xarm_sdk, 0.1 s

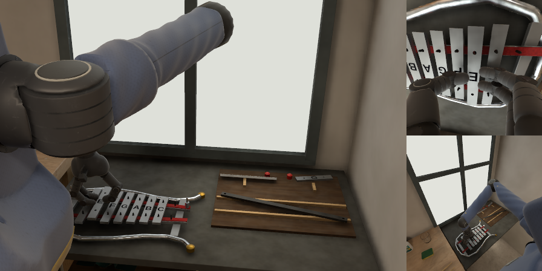R 580 -72 50, 10 -12 -99, -2 99 -12, 17, tips 0 -21 159, 15 18 160, -15 18 161. Base. Camera -580 -538 827, 90 11 -41, 13 -99 2
arm.set_servo_cartesian([580.3, -72.4, 50.3, -172.8, 5.5, -178.1])
arm.set_gripper_position(96)
arm.move_thumb(0.0, -21.5, 159.1)
arm.move_index(15.2, 18.3, 160.4)
arm.move_middle(-15.2, 18.3, 160.5)
base.move(0.0, 0.0, 0.0)

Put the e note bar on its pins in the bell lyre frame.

arm.set_servo_cartesian([581.1, -72.3, 46.1, -173.0, 5.5, -178.2])
arm.set_gripper_position(14)
arm.move_thumb(0.0, -5.8, 148.4)
arm.move_index(15.2, 7.4, 154.9)
arm.move_middle(-15.2, 8.0, 156.0)
base.move(0.1, 0.0, 0.0)
